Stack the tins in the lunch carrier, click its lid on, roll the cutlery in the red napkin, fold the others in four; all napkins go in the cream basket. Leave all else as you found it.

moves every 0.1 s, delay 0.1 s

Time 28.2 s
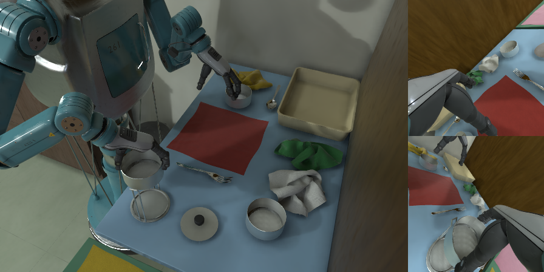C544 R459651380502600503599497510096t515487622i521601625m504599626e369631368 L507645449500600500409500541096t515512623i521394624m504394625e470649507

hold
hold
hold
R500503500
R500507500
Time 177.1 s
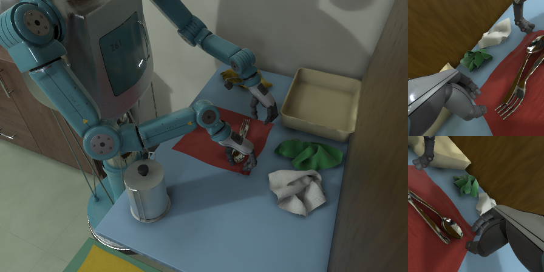C544 R525689414501600500596499471028t515525624i521568625m504569625e432645397 L549689468501600500417501556028t515474624i521432625m504432625e485640540

R497500501499504500500t501496500i500503500m500503500 L497499501500497500500t500504500i500496500m500496500
R498500501i500502500 L498499501
hold
hold
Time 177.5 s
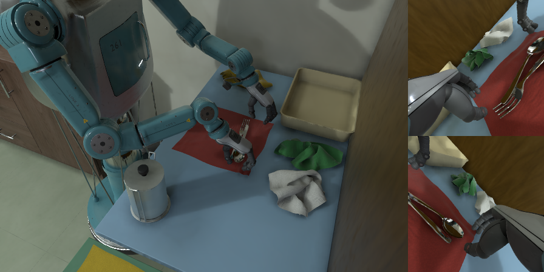C544 R524689414501600499594499467035t515522624i521572625m504572625e431645398 L548689468501600500415501553035t515478624i522428625m504428625e485641541

hold
R500501500500501500500 L501501499500502500500
R501502499500503500500 L502501498500504500500
R502503497501504500500 L504502496500506500500
R504503496501504500500 L505503496500508500500
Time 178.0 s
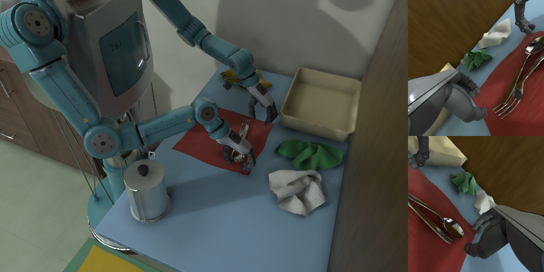C544 R524689414501600499594499465035t515522624i521572625m504572625e431645398 L548689467501600500418501557035t515478624i522428625m504428625e485641540

R504503496500504501500 L505504495500508501500
R503503497500504501500 L505504496500507501500
R501504498 L503504498
R500505499500501500500 L501504499500502500500
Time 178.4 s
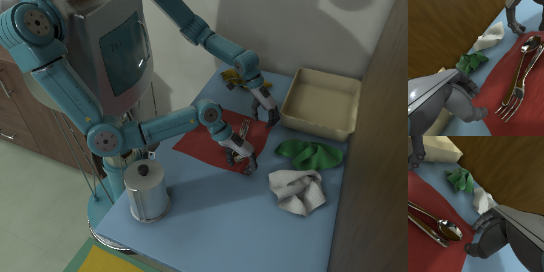C544 R525691412500600500591500459035t515522624i521572625m504572625e433645400 L551691466500600500424500565035t515478624i522428625m504428625e488638539

R500505500 L500504499
R500504500 L500504500
hold
hold
